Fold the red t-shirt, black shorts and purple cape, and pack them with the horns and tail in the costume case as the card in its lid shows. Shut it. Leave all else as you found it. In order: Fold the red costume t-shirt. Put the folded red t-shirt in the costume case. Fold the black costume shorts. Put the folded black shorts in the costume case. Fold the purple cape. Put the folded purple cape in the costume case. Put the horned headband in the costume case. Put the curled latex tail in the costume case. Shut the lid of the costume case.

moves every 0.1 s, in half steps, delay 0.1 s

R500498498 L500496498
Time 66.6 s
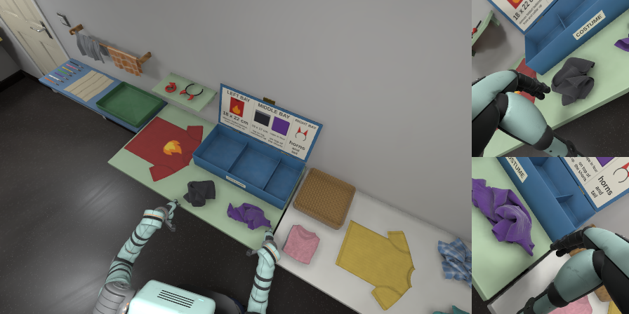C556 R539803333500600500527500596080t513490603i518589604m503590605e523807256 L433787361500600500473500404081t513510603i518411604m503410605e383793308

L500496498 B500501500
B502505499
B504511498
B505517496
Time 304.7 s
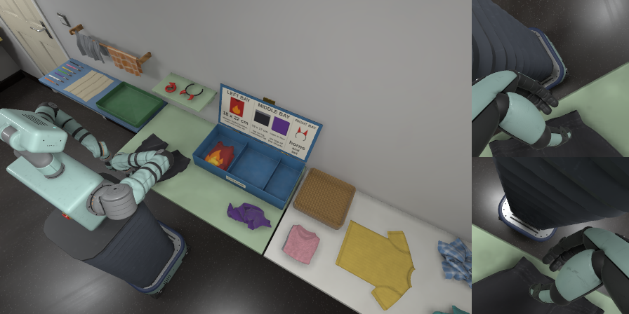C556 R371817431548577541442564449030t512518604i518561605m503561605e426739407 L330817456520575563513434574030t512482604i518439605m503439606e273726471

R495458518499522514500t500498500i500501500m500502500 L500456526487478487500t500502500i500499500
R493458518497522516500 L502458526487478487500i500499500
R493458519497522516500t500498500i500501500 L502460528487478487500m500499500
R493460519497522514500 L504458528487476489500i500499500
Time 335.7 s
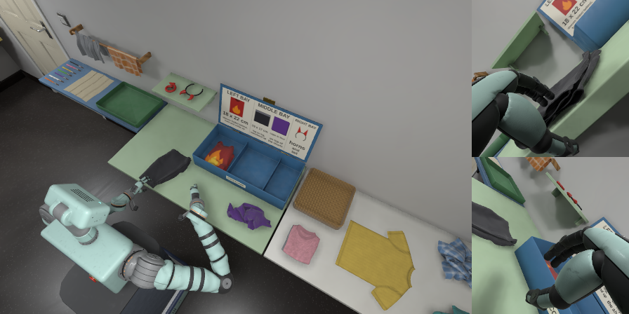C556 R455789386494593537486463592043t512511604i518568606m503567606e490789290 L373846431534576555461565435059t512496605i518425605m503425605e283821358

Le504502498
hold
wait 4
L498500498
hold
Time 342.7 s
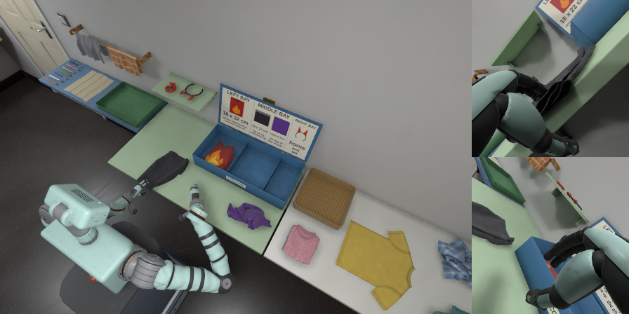C556 R455789386494593537486463592043t512511604i518568606m503567606e490789290 L370849427533577555461564434060t512497605i517424605m503424605e283821352

L495500492m500504500
hold
hold
Li500504500
hold
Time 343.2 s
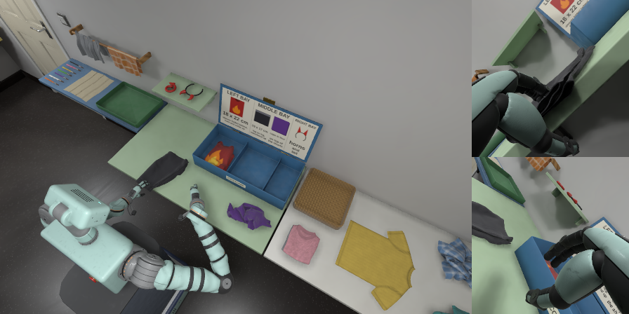C556 R455789386494593537486463592043t512511604i518568606m503567606e490789290 L370849426533576555461564434059t512496605i518425605m504425605e282821350

L498498500500500500500t500499500
Lt501496500i500502500m500502500
L498500498t500499500m500502500
L500500498498500500500t500497500i499503500m500502500
L500498500t501488500i499510500m500506500
L500496500t500496500i500505500m500505500
L500496500t500497500i500505500m500505500
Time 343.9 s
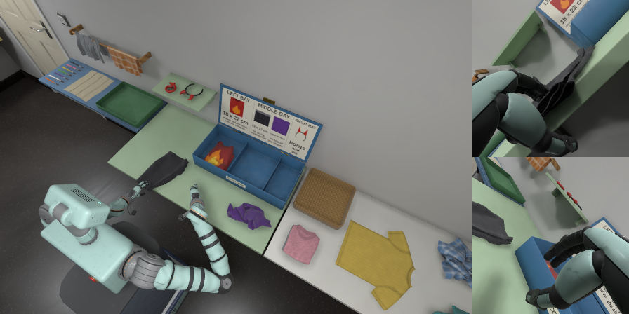C556 R455789386494593537486463592043t512511604i518568606m503567606e490789290 L370848426533577555461564434050t513489605i518427605m504426605e282821350

L500496500i500499500m500505500
L500496500t500497500m500505500
L500496502m500505500
L500494502t500497500m500505500
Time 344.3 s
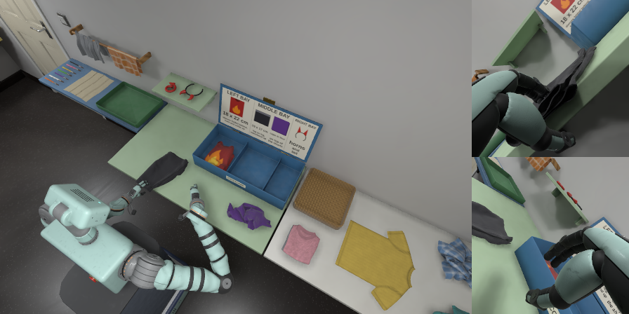C556 R455789386494593537486463592043t512511604i518568606m503567606e490789290 L370848426533577555461564434048t513488605i518427605m504429605e282821351

L500494500t500497500m500505500
L500494500t500496500m500505500
L500494500t500496500m500505500
L500494500t500496500m500505500
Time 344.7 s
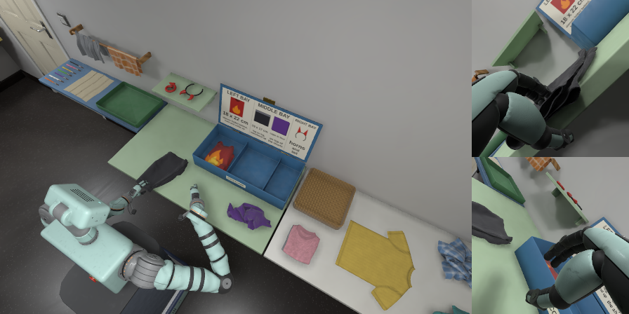C556 R455789386494593537486463592043t512511604i518568606m503567606e490789290 L370847426533577555461564434043t513484605i518426605m503432606e282821351

L500494502t500496500m500506500
Lt500496500m500506500
L500496500t500496500m500506500
L500494500t500496500m500506499
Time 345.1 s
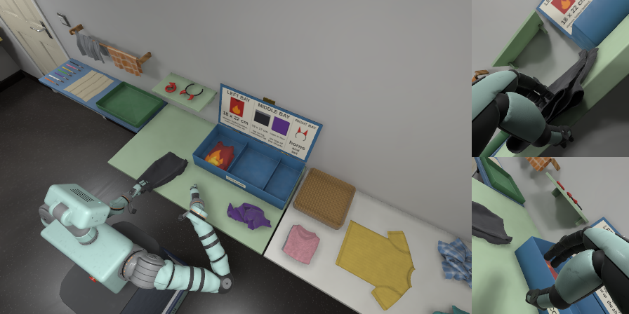C556 R455789386494593537486463592043t512511604i518568606m503567606e490789290 L371846427533577555461564434036t513480605i518426605m504437606e282821352

L500494500500502500500t499496500m500507499
L500494500t499496500m500507499
L500494500t500496500
L500496502t500496500m500506500
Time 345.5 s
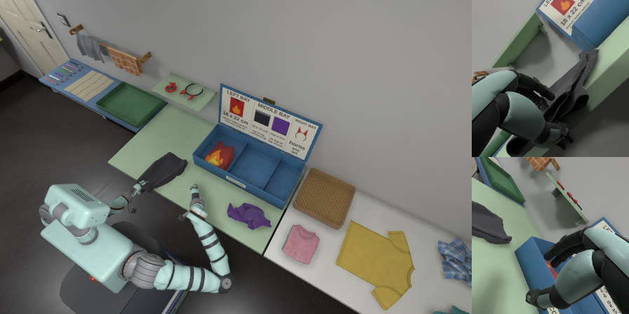C556 R455789386494593537486463592043t512511604i518568606m503567606e490789290 L371846427533577555460564434029t513475605i518426605m503442606e282820353

Lm500506500
Lt500495498i500503500m500503499
L498498498t502483494i500513500m500507497
Lt503473488i500520498m500511495
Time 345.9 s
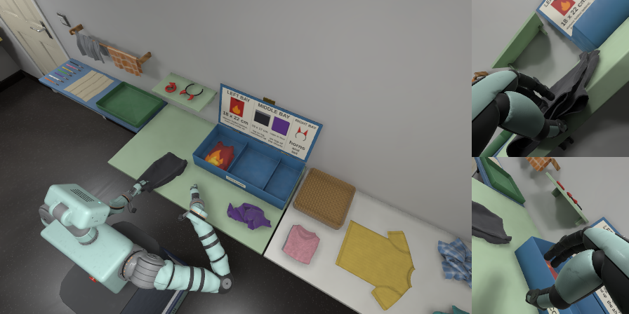C556 R455789386494593537486463592043t512511604i518568606m503567606e490789290 L371845427533577555460564434023t513471605i518427605m503445606e282820354

L498498500t503474486i499520496m501512495
Lt503480489i499515496m501513495
Lm501514495
Lt502484491
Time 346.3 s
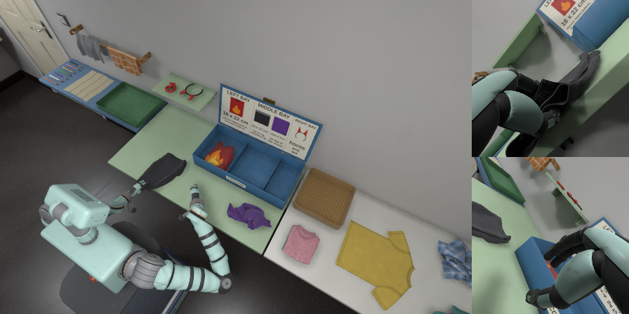C556 R455789386494593537486463592043t512511604i518568606m503567606e490789290 L371845427533577555460564434000t514456600i517442604m504447605e282820354

Lt502483490m500514495
Lm500515494
L500500500i500512496
Lt502483489
Li500513496m502515494
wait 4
L498492500
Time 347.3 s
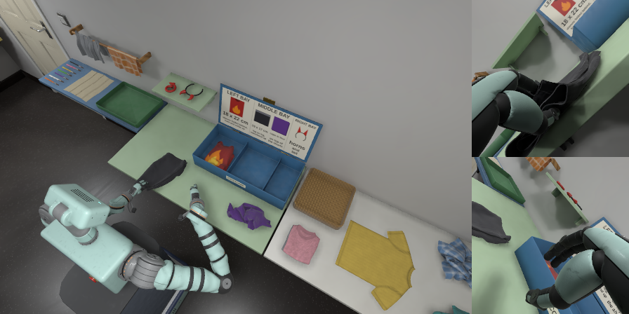C556 R455789386494593537486463592043t512511604i518568606m503567606e490789290 L371845428533577555460564435000t514456600i517442604m502447606e282820354

L500480502
L502468504t502482490
L502458506m502514494
L504454506e496496526
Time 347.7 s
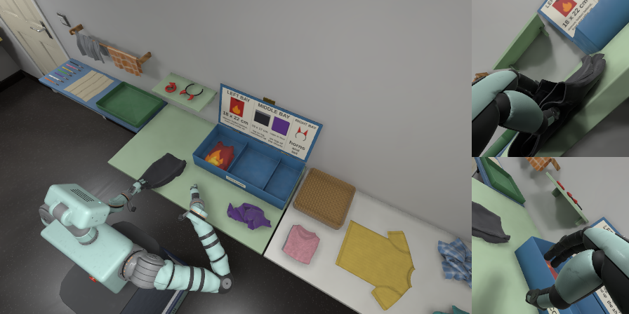C556 R455789386494593537486463592043t512511604i518568606m503567606e490789290 L371841428533577555460564434000t515455600i517442604m502449606e281820356

L504454506500498498500t502482489i500514496m502515494e500498528
L505454510500498500500e502498530
L507454513498500502500
L507454513494500502500
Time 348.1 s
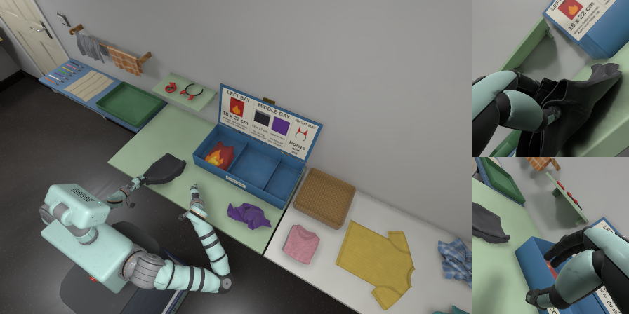C556 R455789386494593537486463592043t512511604i518568606m503567606e490789290 L372831430533577555460564434000t516455600i517442604m505449607e281819362

L507458513494500504500t500481488m499516492
L507464511496500504500
L505474508496500504500
L502484504
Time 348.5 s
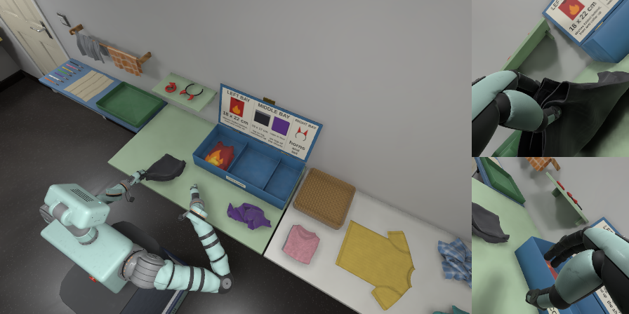C556 R455789386494593537486463592043t512511604i518568606m503567606e490789289 L374823433531580551459560431000t516455600i517442605m504449607e283819369

Li500515495
hold
hold
hold
L502486504
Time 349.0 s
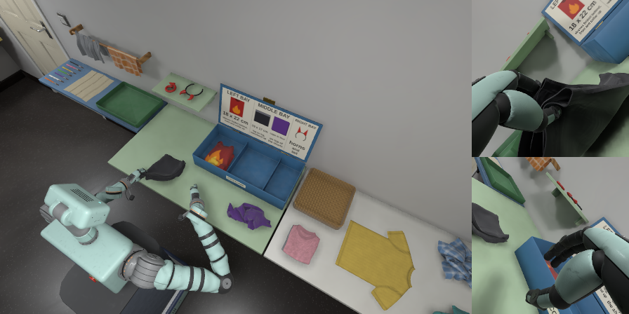C556 R455789386494593537486463592043t512511604i518568606m503567606e490789289 L375821434530581550458559431000t516455600i518442605m504450607e284819371

L505474510498500500500
L511460517
L514450523498500502500e528498550
L514444525498500502500e532494557
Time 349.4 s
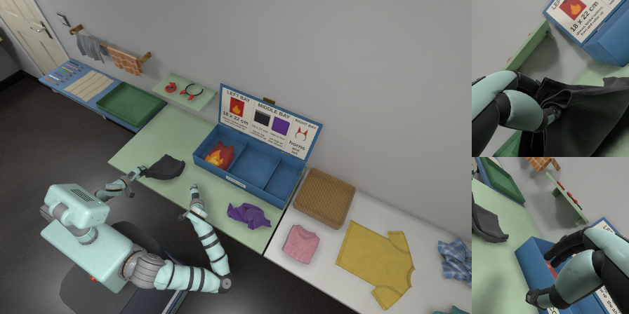C556 R455789386494593537486463592043t512511604i518568606m503567606e490789289 L376817436530582549458558430000t516455600i518442605m504450607e287820375

L514444525
L514444525498500500500
L514444523498500502500
L514444523498500502500
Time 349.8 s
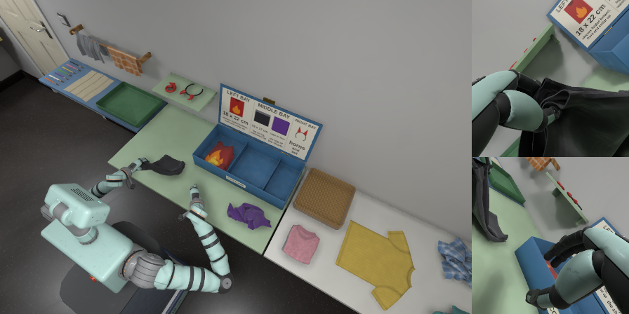C556 R455789386494593537486463592043t512511604i518568606m503567606e490789289 L380805442529583548458556429000t516455600i518442605m504450606e295818387

L516444525
L516446527498500502500e542480551
L516446529496500502500e542474553
L518444529
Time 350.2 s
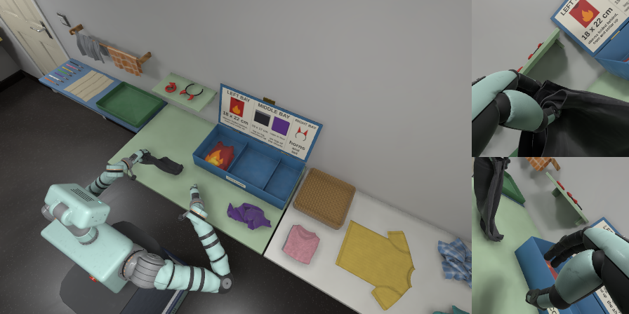C556 R455789386494593537486463592043t512511604i518568606m503567606e490789289 L384794448528584546456554428000t516455600i518442605m504450606e304815398

L518446529498500502500
L516446529498500502500
L516444525498500502500
L512444521
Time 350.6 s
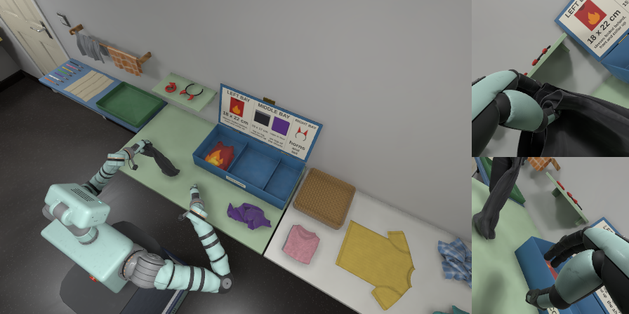C556 R455789386494593537486463592043t512511604i518568606m503567606e490789289 L388782455527586544456552427000t516455600i518442605m504450606e314809408

L509444517498500500500
L507442513
L505440508
L502438504
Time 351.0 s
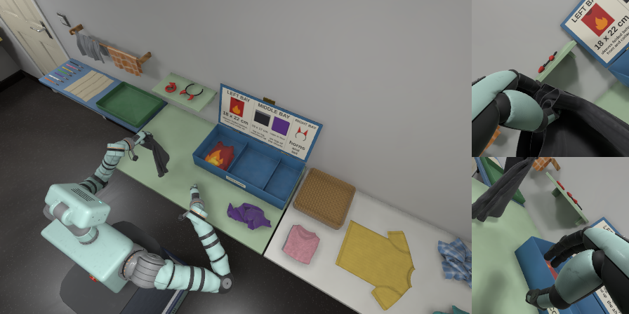C556 R455789386494593537486463592043t512511604i518568606m503567606e490789289 L390770460526587542455550426000t516455600i518442605m504450606e323802415

L502438502502498498500
L500438504
L500436502502500498500
L500436500504500498500
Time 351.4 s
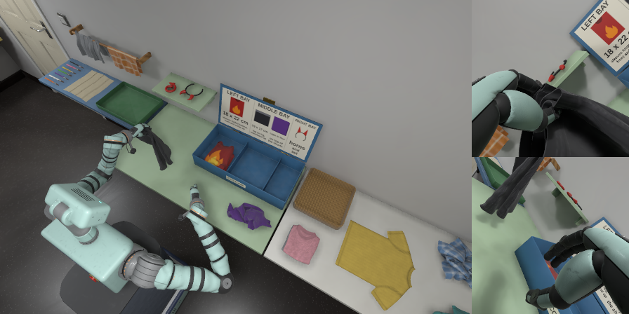C556 R455789386494593537486463592043t512511604i518568606m503567606e490789289 L391757461527586543456551426000t516455600i518442605m504450606e330794421

L498438500504500498500e516456521
L498448500
L498462500502500498500
L498478498
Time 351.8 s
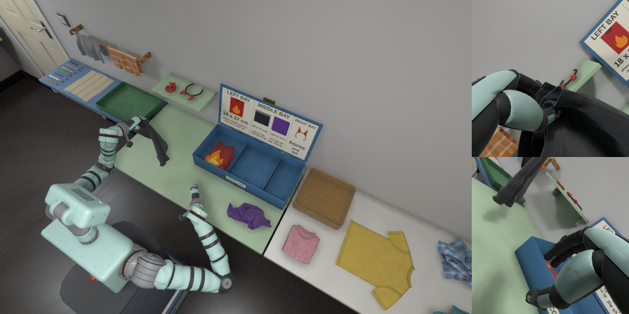C556 R455789386494593537486463592043t512511604i518568606m503567606e490789289 L392745462527585545456552427000t516455600i518442605m504450606e335784425

hold
hold
hold
hold
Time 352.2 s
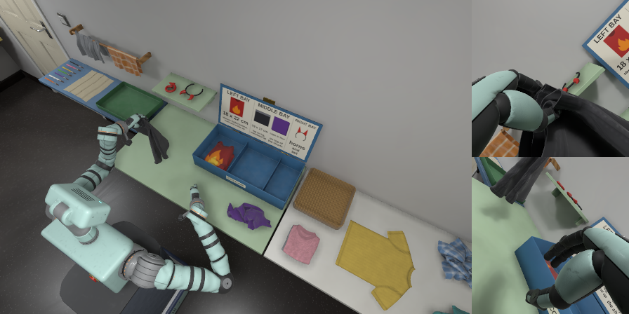C556 R455789386494593537486463592043t512511604i518568606m503567606e490789289 L392742462528585545457553427000t516455600i518442605m504450606e336783426

hold
hold
hold
hold
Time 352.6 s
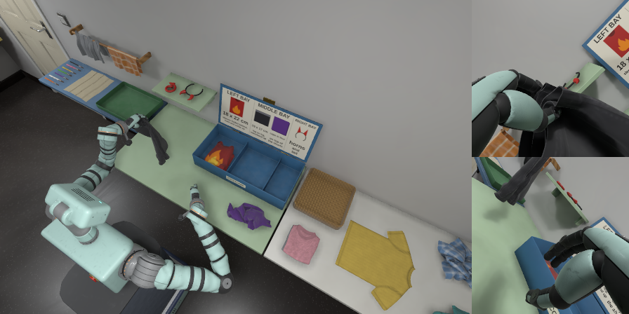C556 R455789386494593537486463592043t512511604i518568606m503567606e490789289 L392743462528585545457553427000t516455600i518442605m504450606e336783426

hold
hold
hold
hold
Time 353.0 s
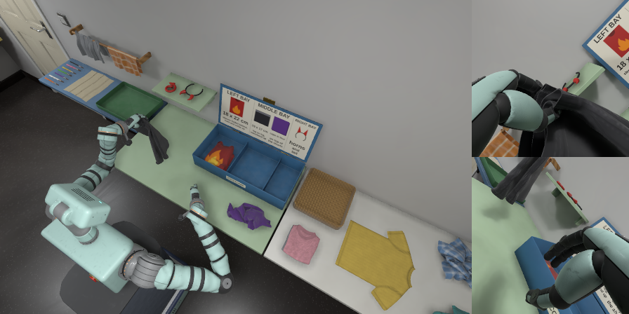C556 R455789386494593537486463592043t512511604i518568606m503567606e490789289 L392743462528585545457553427000t516455600i518442605m504450606e335783426

hold
hold
hold
hold
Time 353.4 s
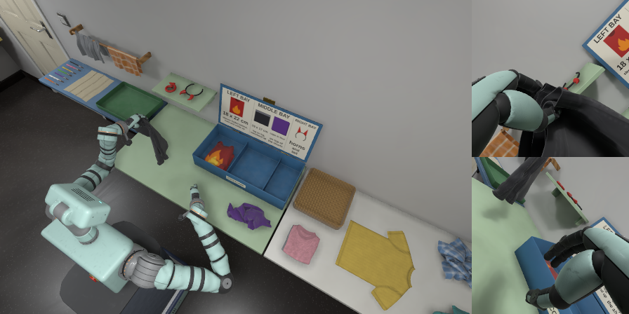C556 R455789386494593537486463592043t512511604i518568606m503567606e490789289 L392743462528585545457553427000t516455600i518442605m504450606e335783426

hold
hold
hold
hold
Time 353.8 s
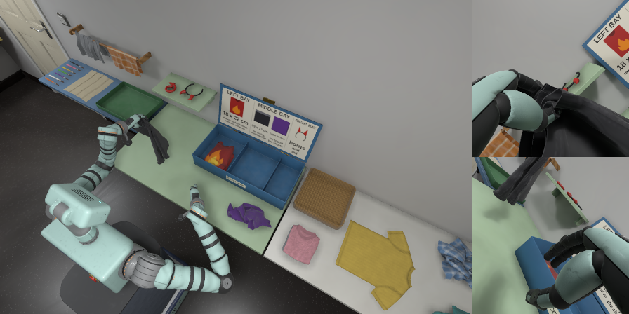C556 R455789386494593537486463592043t512511604i518568606m503567606e490789289 L392743462528585545457553427000t516455600i518442605m504450606e335783426

hold
hold
hold
hold
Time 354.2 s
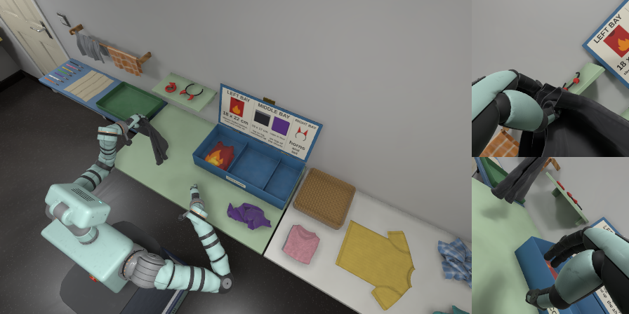C556 R455789386494593537486463592043t512511604i518568606m503567606e490789289 L392743462528585545457553427000t516455600i518442605m504450606e335783426

hold
hold
hold
hold
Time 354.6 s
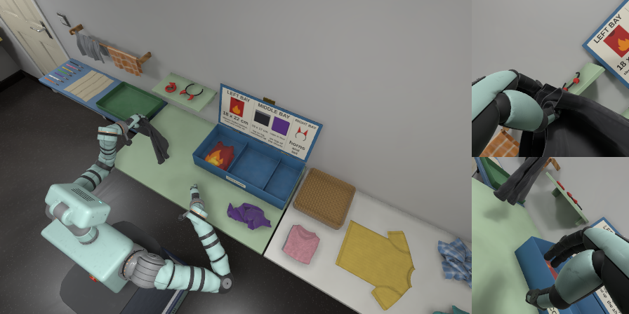C556 R455789386494593537486463592043t512511604i518568606m503567606e490789289 L392743462528585545457553427000t516455600i518442605m504450606e335783426

hold
hold
hold
hold
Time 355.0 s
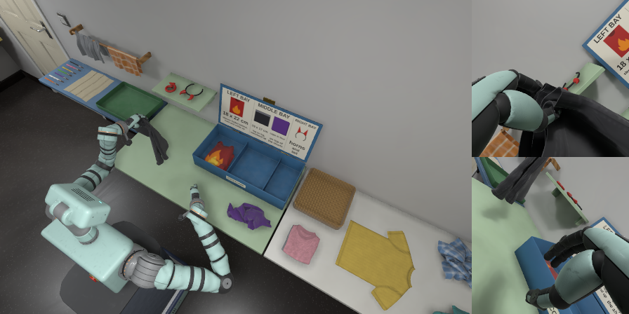C556 R455789386494593537486463592043t512511604i518568606m503567606e490789289 L392743462528585545457553427000t516455600i518442605m504450606e335783426

hold
hold
hold
hold
